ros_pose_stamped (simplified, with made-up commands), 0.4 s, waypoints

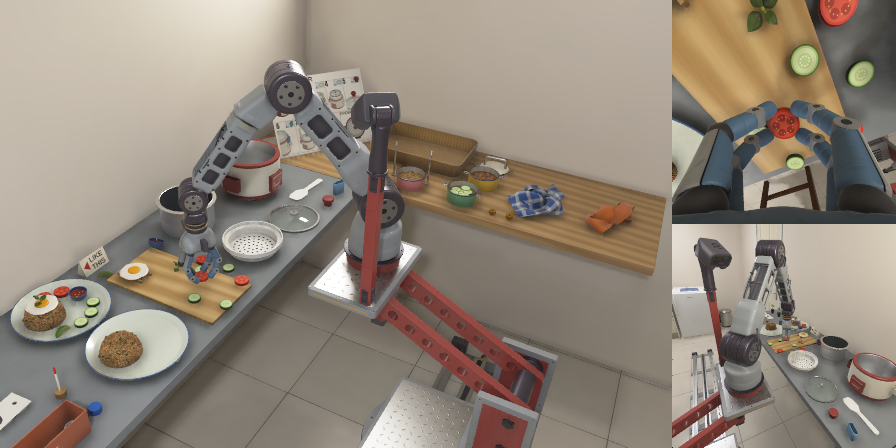R 653 323 61, 0 0 -100, -45 -89 0, 14, tips 18 -15 146, 18 15 146, -18 21 146, -18 -21 146. Base. Camera -320 1442 1183, 37 -75 -55, -88 -47 4
pose: {position: {x: 0.6529, y: 0.3226, z: 0.0611}, orientation: {x: 0.973, y: -0.229, z: -0.001, w: 0.000}}
gripper: {position: 0.0143}
thumb: {thumb_x: 0.0184, thumb_y: -0.0151, thumb_z: 0.1459}
index: {index_x: 0.0184, index_y: 0.0153, index_z: 0.1459}
middle: {middle_x: -0.0184, middle_y: 0.0208, middle_z: 0.1464}
ring: {ring_x: -0.0184, ring_y: -0.0205, ring_z: 0.1464}
base: {forward: 0.0000, left: 0.0000, turn_left: 0.000}

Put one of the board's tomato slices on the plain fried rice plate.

pose: {position: {x: 0.6973, y: 0.4620, z: 0.0663}, orientation: {x: 0.990, y: -0.140, z: -0.002, w: -0.004}}
gripper: {position: 0.0117}
thumb: {thumb_x: 0.0184, thumb_y: -0.0140, thumb_z: 0.1456}
index: {index_x: 0.0184, index_y: 0.0137, index_z: 0.1454}
middle: {middle_x: -0.0184, middle_y: 0.0145, middle_z: 0.1447}
ring: {ring_x: -0.0184, ring_y: -0.0141, ring_z: 0.1447}
